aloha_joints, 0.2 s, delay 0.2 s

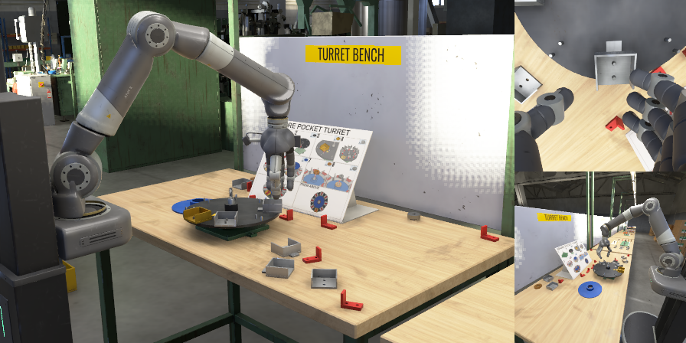R joints 28 26 14 95 -25 70 -71, 596 -155 996, 0 2 -100, 76 65 1, 66, tips 0 -45 176, 30 43 178, 0 44 178, -30 42 178. Torso joints 726. Base. Camera -564 -1423 1450, 63 74 -23, 76 -65 -3
[0.481, 0.461, 0.246, 1.665, -0.443, 1.219, -1.243, 0.43, 0.000, -0.045, 0.176, 0.030, 0.043, 0.178, 0.000, 0.044, 0.178, -0.030, 0.042, 0.178, 0.726, 0.000, 0.000, 0.000]

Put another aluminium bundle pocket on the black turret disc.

[0.579, 0.429, 0.161, 1.713, -0.382, 1.186, -1.146, 0.43, 0.000, -0.046, 0.176, 0.030, 0.044, 0.178, 0.000, 0.043, 0.178, -0.030, 0.044, 0.178, 0.726, 0.000, 0.000, 0.000]
